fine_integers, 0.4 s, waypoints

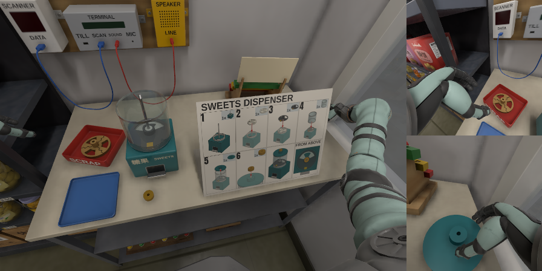R 497 -680 62, 32 33 -89, 73 -69 0, 64, tips 13 1 105, 18 77 106, 4 77 105. L 500 238 279, 40 -41 -82, -70 -71 1, 46, tips 13 -10 105, 18 -68 105, 3 -69 105. Base. Head -19 42. Camera 136 -28 568, 61 -24 -75, -32 -95 4
49738,-67960,6162,-26500,-11419,-6509,6377,1292,78,10462,1784,7705,10569,377,7727,10550,49969,23822,27927,25854,-10599,8013,4601,1282,-982,10461,1812,-6819,10545,322,-6867,10488,0,0,0,-3319,7328

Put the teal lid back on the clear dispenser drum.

49842,-67781,6046,-26496,-11419,-6505,6368,1298,86,10464,1805,7753,10564,381,7784,10532,49960,23808,27933,25840,-10589,8018,4626,1264,-956,10450,1808,-6826,10543,326,-6873,10484,-5,10,0,-3291,7330
